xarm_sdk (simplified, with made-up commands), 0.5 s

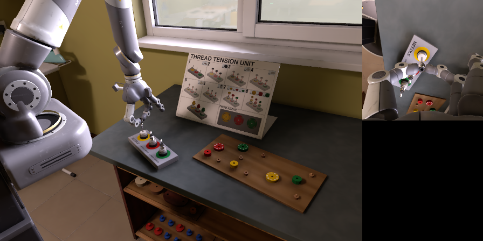R 440 148 860, 0 0 -100, 94 34 0, 13, tips 0 -21 158, 30 110 168, 0 15 160, -30 111 168. Camera -31 -678 1406, 54 66 -51, 74 -67 -9
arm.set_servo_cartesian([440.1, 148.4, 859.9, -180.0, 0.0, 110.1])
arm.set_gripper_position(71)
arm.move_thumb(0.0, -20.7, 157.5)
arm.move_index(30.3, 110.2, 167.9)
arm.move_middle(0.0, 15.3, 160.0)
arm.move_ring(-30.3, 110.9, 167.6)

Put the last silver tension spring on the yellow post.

arm.set_servo_cartesian([439.6, 148.3, 831.2, -180.0, 0.0, 110.1])
arm.set_gripper_position(0)
arm.move_thumb(0.0, -19.8, 157.1)
arm.move_index(30.3, 110.7, 167.3)
arm.move_middle(0.0, 12.6, 158.9)
arm.move_ring(-30.3, 111.2, 167.2)
